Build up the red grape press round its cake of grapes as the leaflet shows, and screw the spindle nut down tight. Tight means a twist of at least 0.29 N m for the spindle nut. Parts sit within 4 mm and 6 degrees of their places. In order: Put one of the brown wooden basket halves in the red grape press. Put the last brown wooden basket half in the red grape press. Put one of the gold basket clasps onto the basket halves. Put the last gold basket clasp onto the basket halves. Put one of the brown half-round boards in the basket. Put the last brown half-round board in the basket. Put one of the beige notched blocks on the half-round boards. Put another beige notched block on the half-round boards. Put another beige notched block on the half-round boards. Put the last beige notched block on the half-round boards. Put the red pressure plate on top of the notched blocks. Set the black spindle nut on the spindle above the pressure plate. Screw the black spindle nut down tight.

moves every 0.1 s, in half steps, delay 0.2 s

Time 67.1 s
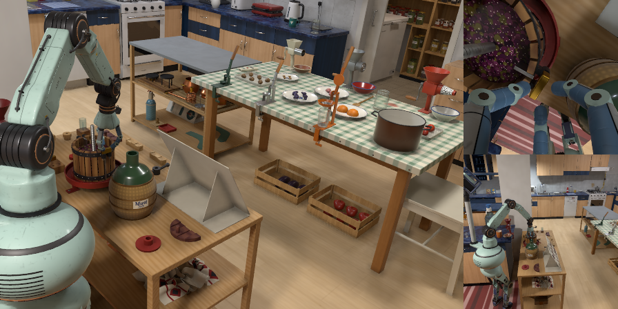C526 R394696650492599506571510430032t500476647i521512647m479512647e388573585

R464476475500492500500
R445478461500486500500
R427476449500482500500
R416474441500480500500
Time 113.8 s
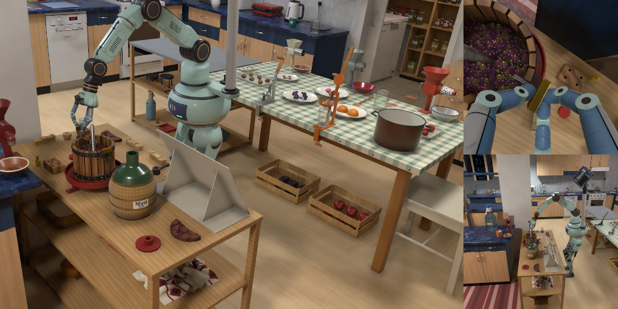C526 R360694687481592467424507564008t500484646i507507643m494507643e415580758

R500500500502500498500
R498498500505500495500
R496498497505500493500
R495498495507500493500
R497498495507500493500
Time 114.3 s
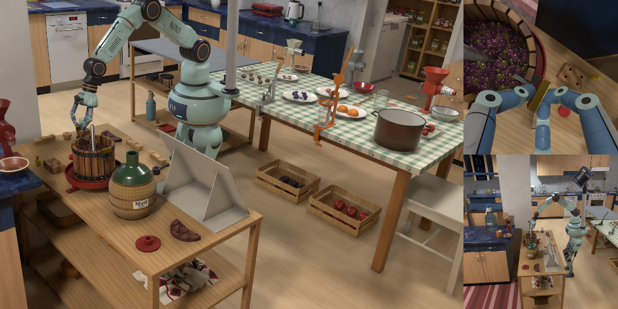C526 R360694687482593469424507564008t500484646i507507643m494507643e415581758

R496498497507500493500
R496498499505500495500
R498500500
R500502500
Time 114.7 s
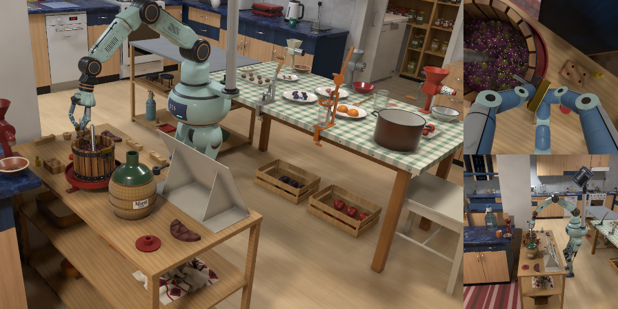C526 R360694686487596474424507565008t500484646i507507643m494507643e414584757

R500504498
hold
hold
hold
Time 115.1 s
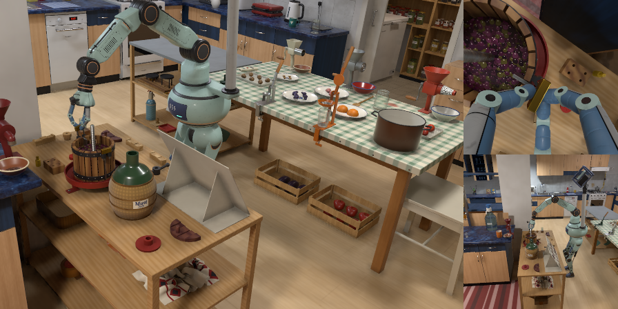C526 R359695686488596475424508565008t500484646i507507643m494507643e413585756

hold
hold
R500500500
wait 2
R500502500
R500504500498500502500
R502506502495500503500
R504506503495500505500
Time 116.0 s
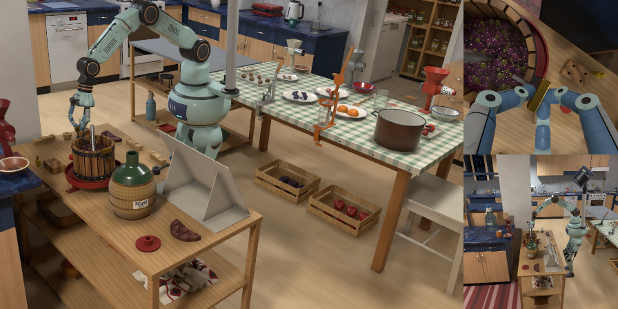C526 R359695686488596475424508565008t500484646i507507643m494507643e413585756

R504508503495500507500
R505510505493500507500
R503510505493500507500
R502510502
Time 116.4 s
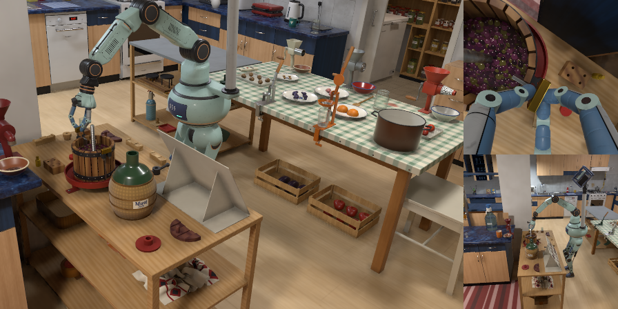C526 R360697687484594470424507565008t500484646i507507643m494508643e414583757

R502510500498500502500
R502512500
R502512500
R500512500
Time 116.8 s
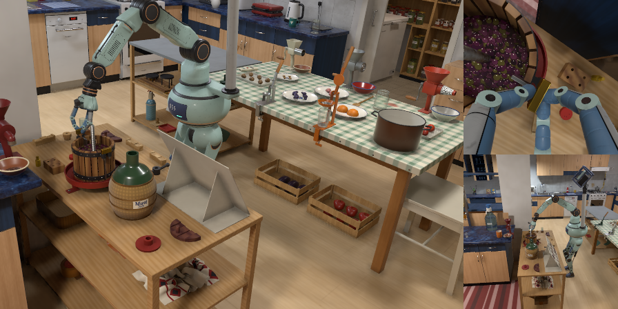C526 R360699687482593468424507564008t500484646i507507643m494507643e414583757

R500510500
R500510500
R500510500
R500500500
